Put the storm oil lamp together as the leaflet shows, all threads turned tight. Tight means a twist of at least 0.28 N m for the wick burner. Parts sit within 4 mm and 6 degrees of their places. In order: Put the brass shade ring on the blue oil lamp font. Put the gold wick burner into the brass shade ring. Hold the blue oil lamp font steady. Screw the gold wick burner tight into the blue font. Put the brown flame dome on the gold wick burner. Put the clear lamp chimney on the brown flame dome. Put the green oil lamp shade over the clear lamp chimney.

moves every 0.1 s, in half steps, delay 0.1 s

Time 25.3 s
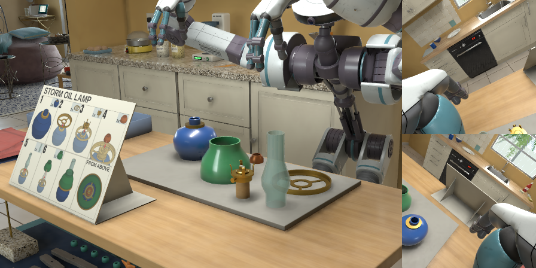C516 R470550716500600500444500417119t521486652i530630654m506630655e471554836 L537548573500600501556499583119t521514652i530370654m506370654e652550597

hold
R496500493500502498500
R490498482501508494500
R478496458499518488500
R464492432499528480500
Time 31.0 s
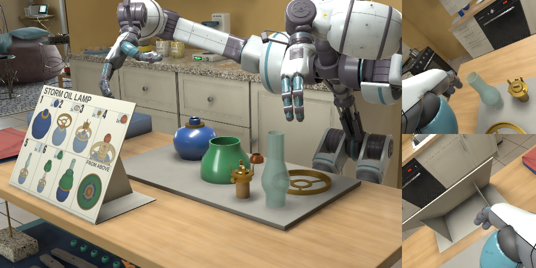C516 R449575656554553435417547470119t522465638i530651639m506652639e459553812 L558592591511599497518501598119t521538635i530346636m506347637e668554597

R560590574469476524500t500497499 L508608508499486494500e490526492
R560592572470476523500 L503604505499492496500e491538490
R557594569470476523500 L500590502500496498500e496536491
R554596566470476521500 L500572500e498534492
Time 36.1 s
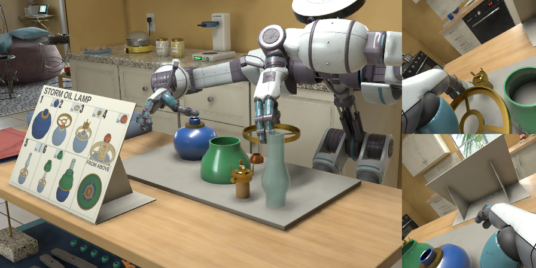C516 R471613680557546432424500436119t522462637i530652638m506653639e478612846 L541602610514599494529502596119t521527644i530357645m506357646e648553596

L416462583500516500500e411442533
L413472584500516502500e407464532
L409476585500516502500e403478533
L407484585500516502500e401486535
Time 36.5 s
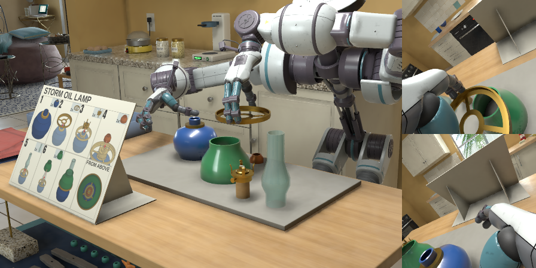C516 R471612680557545432424500436119t522462637i530652638m506653639e478612846 L523594628513599493540502592119t521527644i530357645m506357646e629541603

L409490587500516500500e404488538
L411500586500516500500e405492542
L413510584500516502500e411502541
L422520573500516502500e422510536
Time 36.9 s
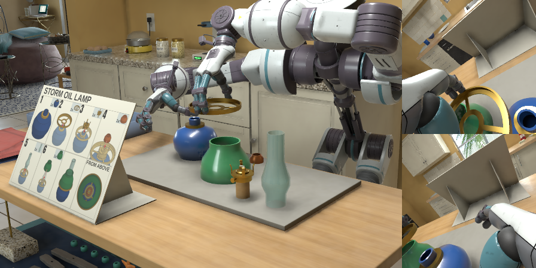C516 R471613680557546432424500436119t522462637i530652638m506653639e478612846 L501592648513599491551501586119t521527644i530357645m506357646e603538614

L438526559500512502500e439514528
L460526538500508502500e461514517
L478520521500506502500
L492510508
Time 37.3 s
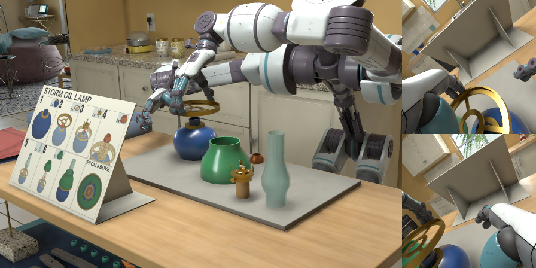C516 R471613680557545432424500436119t522462637i530652638m506653639e478612846 L490597659512599490558501581119t521527644i530357645m506357646e592541619

hold
L500500500500500502500
hold
hold
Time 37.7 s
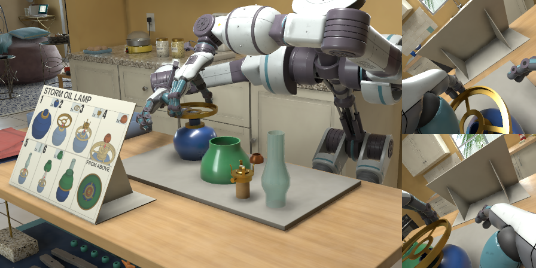C516 R471612680557545432424500436119t522462637i530652638m506653639e478612846 L489598660511599490559501581119t521527644i530357645m506357646e592541619

L502506500t501493502i499508503m500501500
L506514499
L508524498
L508530498
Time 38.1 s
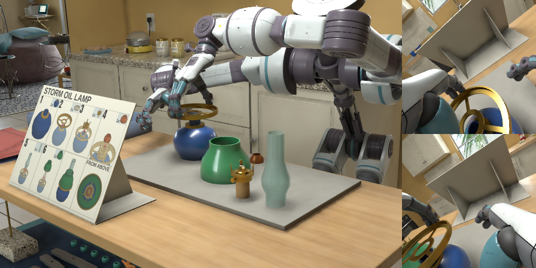C516 R471613680557545432424500436119t522462637i530652638m506653639e478612846 L489600660511599490559502581119t522526644i530357645m506357646e593542619

L504532501
L502526502t499495502i499510504m501502500
L500518500e498502500
L500510500
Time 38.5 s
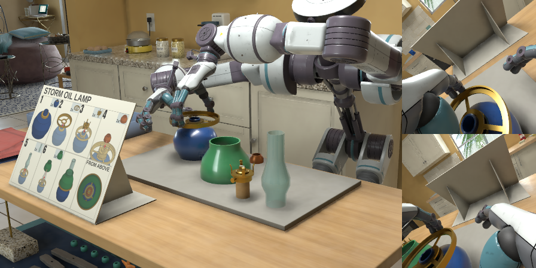C516 R471613680557545432424500436119t522462637i530652638m506653639e478612846 L490606660511599490559502581119t523526644i530356645m506357646e592546617

hold
hold
L500502500
hold
Lt498496502i500507503
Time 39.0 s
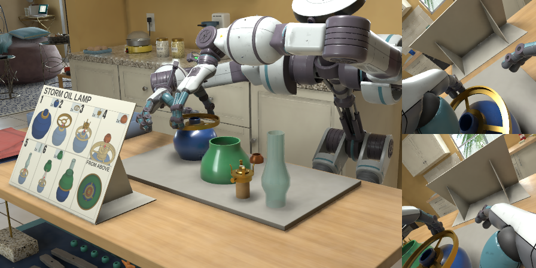C516 R471612680557545432424500436119t522462637i530652638m506653639e478612846 L490607660511599490559502581119t522526644i530357645m506357646e592545617

Lt500499500i500502501m500501500
L500502500500502500500t501500500i500499500m500499500
L500500500500504500500t498500499i500499499m500499499
Lt498501499m500499499
